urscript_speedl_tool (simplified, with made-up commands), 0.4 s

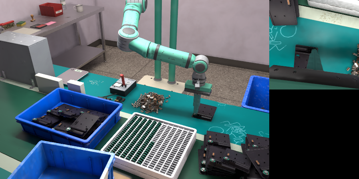R 296 827 1147, 0 100 -1, -90 0 44, 0. Camera 867, -2 51 86, 100 4 0

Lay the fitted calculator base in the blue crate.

speedl(in_tool([-0.050, -0.058, -0.019, 0.00, 0.37, 0.02]), a=5)
rq_move(157)
